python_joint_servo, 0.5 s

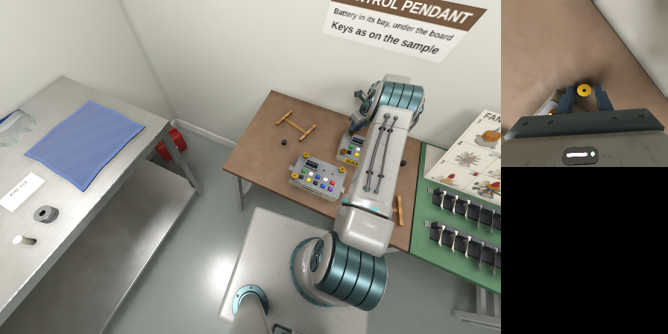R joints 3 71 -9 58 11 52 -55, 722 -87 23, 0 0 -100, 67 -74 0, 37. Torso joints 572. Base. Camera -15 172 785, 45 16 -88, 33 -94 0
arm.servo_j([0.056, 1.232, -0.156, 1.018, 0.183, 0.903, -0.963])
arm.gripper.move(0.037)
torso.move(0.572)
base.move(0.000, 0.000, 0.000)

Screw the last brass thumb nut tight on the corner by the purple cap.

arm.servo_j([0.057, 1.178, -0.148, 1.050, 0.167, 0.923, -0.999])
arm.gripper.move(0.019)
